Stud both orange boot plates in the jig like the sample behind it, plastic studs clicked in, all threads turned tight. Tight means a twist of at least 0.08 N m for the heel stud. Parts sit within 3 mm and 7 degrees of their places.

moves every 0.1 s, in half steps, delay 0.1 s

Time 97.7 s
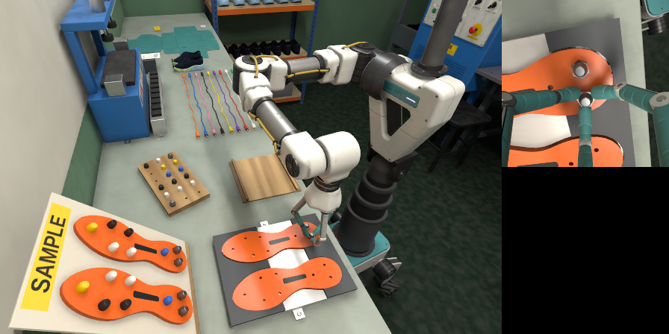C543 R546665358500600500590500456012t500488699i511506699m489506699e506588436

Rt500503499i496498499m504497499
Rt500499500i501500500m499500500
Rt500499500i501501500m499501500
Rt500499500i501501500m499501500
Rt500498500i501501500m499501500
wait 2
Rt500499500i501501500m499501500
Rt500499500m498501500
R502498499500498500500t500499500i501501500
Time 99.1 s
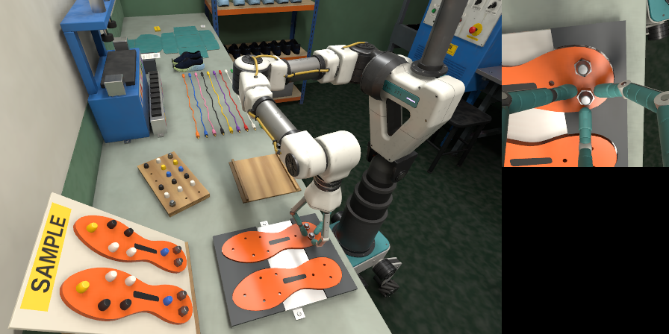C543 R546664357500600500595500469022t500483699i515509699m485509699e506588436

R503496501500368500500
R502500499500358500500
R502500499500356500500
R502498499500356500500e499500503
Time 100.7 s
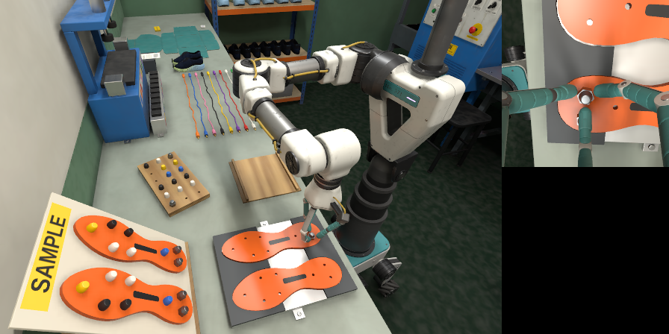C543 R546664358500600500401500511022t500483699i515509699m485509699e506591437

R502504499500384500500
R503508498500414500500
R503510498500452500500
R503504498498478501500
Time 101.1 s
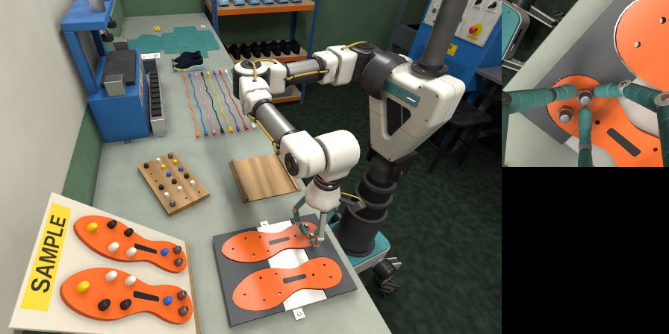C543 R546665357501600500414501448022t500483699i515509699m485509699e506592437

hold
R503498501
hold
Rt500502500i498499500m501499500
Rt500504500i497498500m506497500
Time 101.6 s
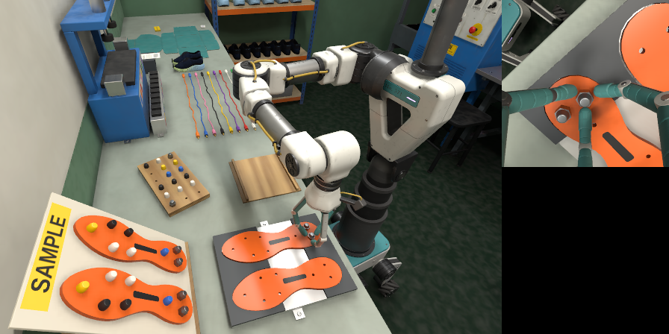C543 R546665357500600499417500444022t500483699i515509699m485509699e506592437

R500498500i497498500m508496500
Rt500504500i497498500m503498500
R500498500500508500500t500499500i496498500m498501500
R502498499500546500500t500503499i496498499m505497498
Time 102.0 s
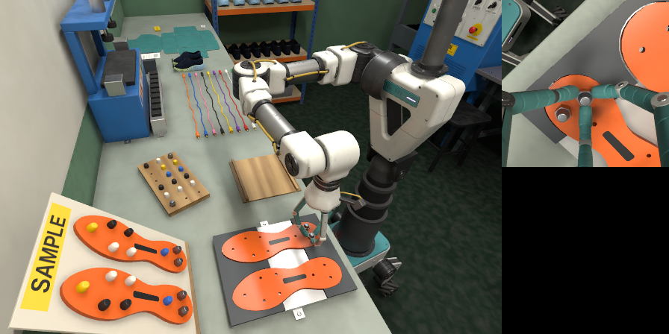C543 R546665357500600499417500444015t500486700i513507699m489507700e506592437

R503498501502592499500t500508497i491495496m512493496
R503498501502624499500t500511496i489494495m514492495e500494500
R504498499500638500500t500510497m511492496
R503498498501640502500i488495496
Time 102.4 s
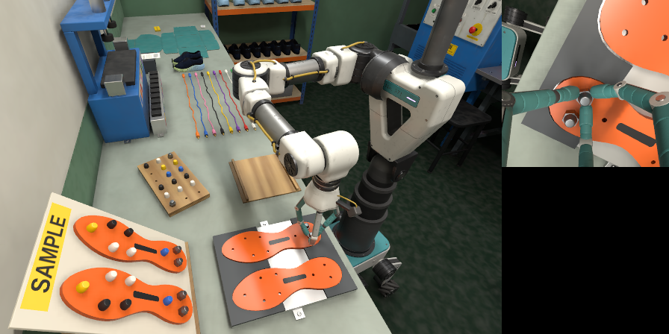C543 R546665358501600500401501483013t500486699i512506699m490507699e506592437

R503498498501642502500i487495495m511491495
R502498499500642500500t500511496i486493494m513489494
R502498499500642500500t500509497i488494495m512490495
R503498501500642500500t500511496i486493494m514490494
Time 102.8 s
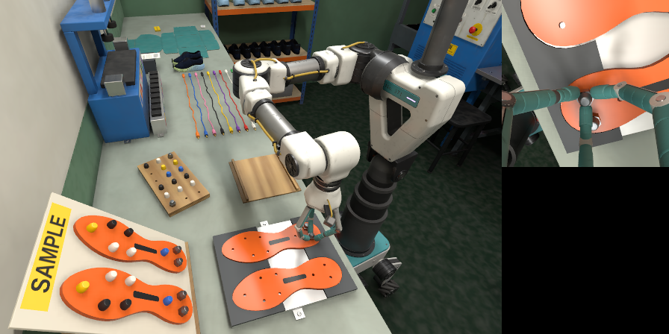C543 R546665357500600500421500562013t500487699i511506699m489507699e506591436

R502498499500642500500t500509497i488494496m512491495
R502500499501642502500t500511497i486493495m514490494
R502498499501642502500t500512496i485492494m515489493
R503498498501642502500t500513496i484492494m516488493
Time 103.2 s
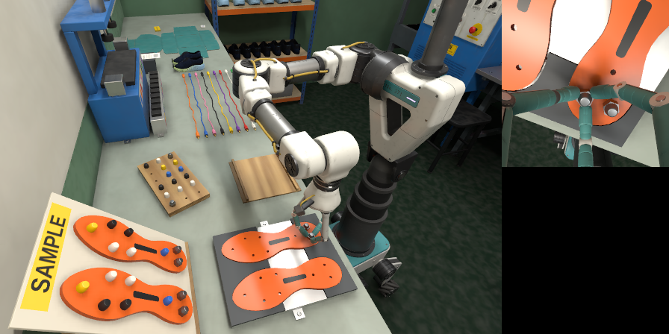C543 R546665358500600500494500600013t500487699i511506699m489507699e506591437

R503498498500642500500
R503498501500642500500
R503498501500642500500e499492503
R503498501500642500500t500508497i489495496m511491495
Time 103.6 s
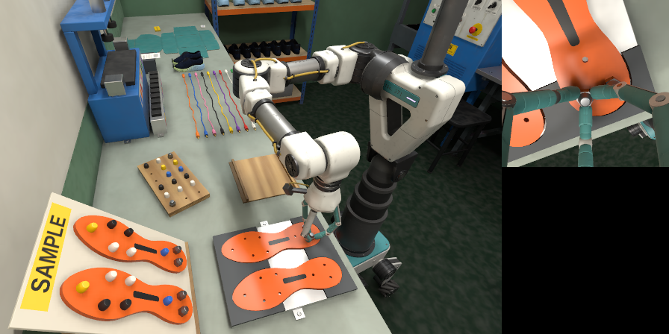C543 R546665357500600500571500570012t500487699i511506699m489507699e506591436

R503498498501642502500t500509497i488494495m512490495
R502500499500642500500t500510496i486493494m514489494
R502500499500634500500t500512496i485492494m515488493
R503498501500594500500t500513496i484492494m516488493
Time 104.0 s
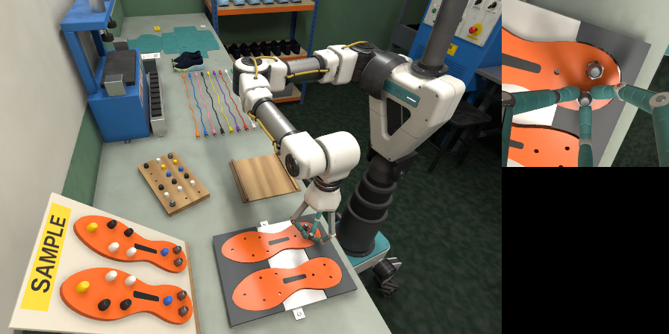C543 R546665357500600500600500494013t500487699i511506699m489506699e506589436

R503498501500550500500t500510497i487493495m514489494
Rt500508498i489494496m511491496
Rm511491495
Rt500509497
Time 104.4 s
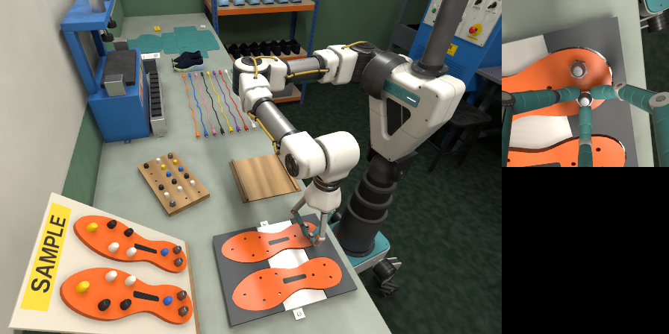C543 R546665357500600500589500453013t500486699i511506699m489506699e506589437

Rt500507498i492496497m508493497
Rt500502499i497499499m503498499
Rt500499500i501500500m499500500
Rt500499500i501501500m499501500
Rt500498500i501501500m499501500
Rt500498500i502501500m498501500
hold
Rm498501500
Ri501501500
hold
R502498499501498502500t500499500
R502492499501484502500
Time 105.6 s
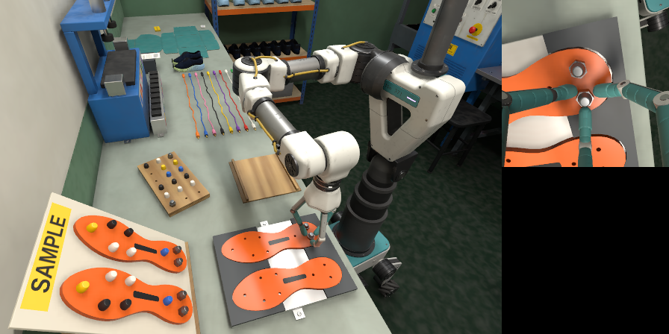C543 R546665358500600500588500453021t500483699i515508699m485509700e506589437

R502486499500464500500
R503484498500426500500
R503490501500392500500
R502496499500368500500
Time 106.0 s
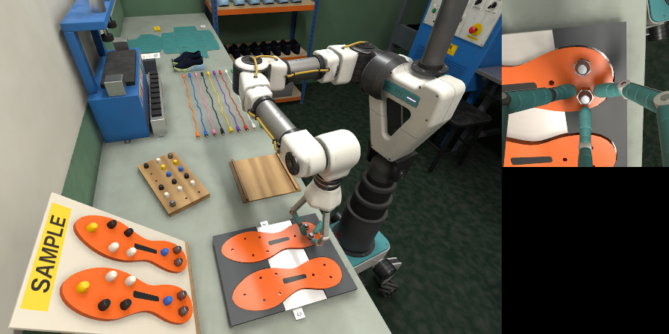C543 R546664357500600500596500471022t500482699i515508699m485509700e506589437

R502498499500358500500
R502498499500356500500
R504498499500356500500
R504498499500356500500
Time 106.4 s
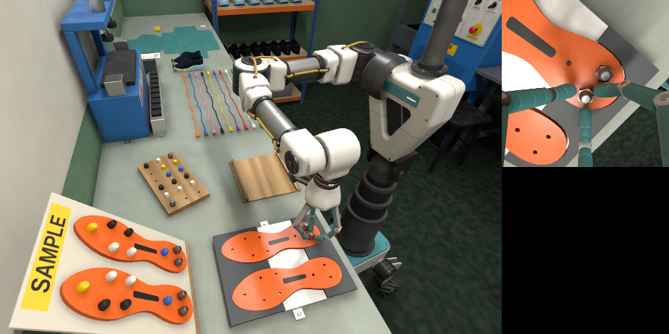C543 R546663357500600500587500550022t500482699i515508699m485509700e506589437

R504500499500356500500
R502500499500354500500
R502500499500354500500
R502498499498356501500
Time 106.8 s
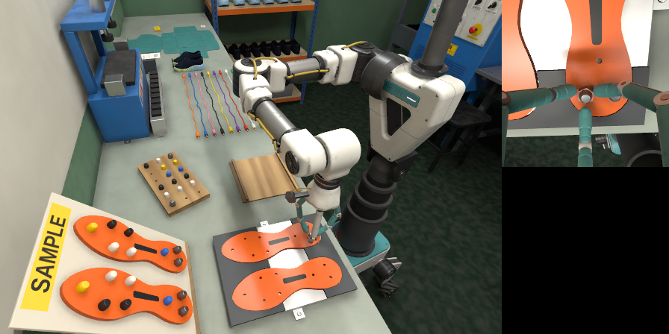C543 R546664358500600500519500598022t500482699i515508699m485509700e506590436

R503498501498356501500
R503498501498356501500
R502498499500356500500
R502498499500356500500
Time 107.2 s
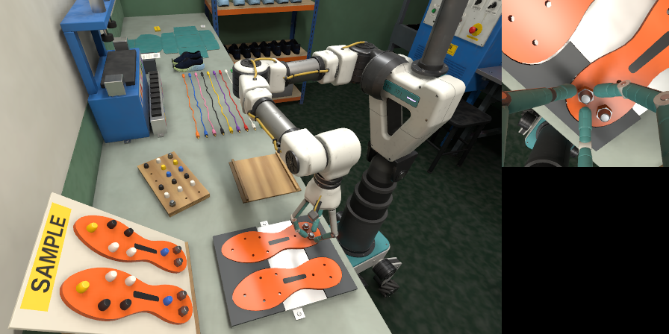C543 R546664358500600500438500578022t500482699i515508699m485509700e506591437

R502498499500356500500
R502498499500356500500
R502498499500360500500
R503504498500384500500
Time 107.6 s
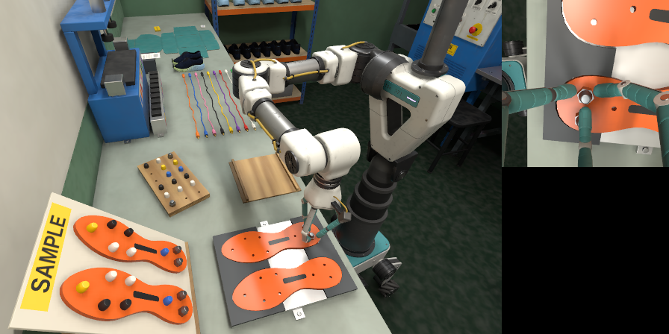C543 R546663358500600500400500504022t500482699i515508699m485509700e506592437

R504510499500414500500
R504510499500450500500
hold
hold
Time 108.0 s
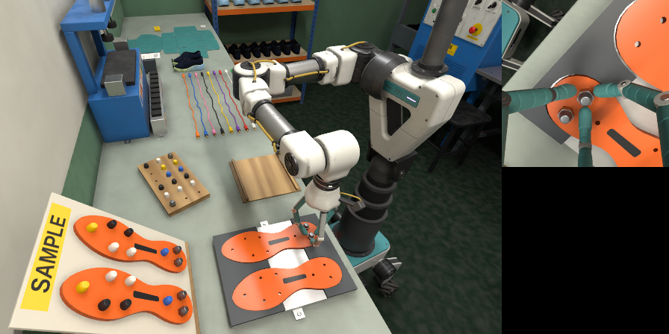C543 R546665358500600500414500449022t500482699i515508699m485509700e506593437

hold
hold
Rt500505500i496498500m505497499
Rt500509500
Rt500504500i496498500m505498500
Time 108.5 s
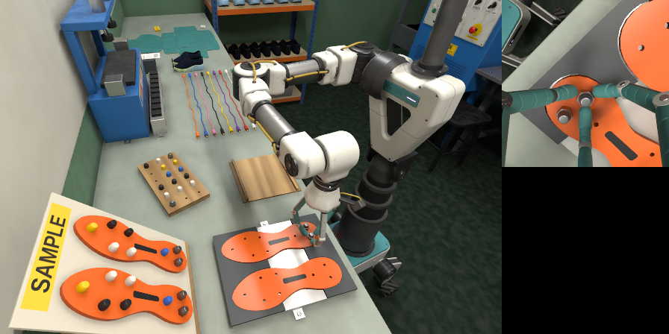C543 R546665358501600500416500446017t500485699i513507699m487507699e506593437

Ri498499500m502499500
Rt500505498i492495497m508495497
Rt500511496i486492494m514491494
Rt500513495i483490492m517490492
Ri483491493
hold
R502498499m516490493
R502498499500526500500
R502498499500570500500
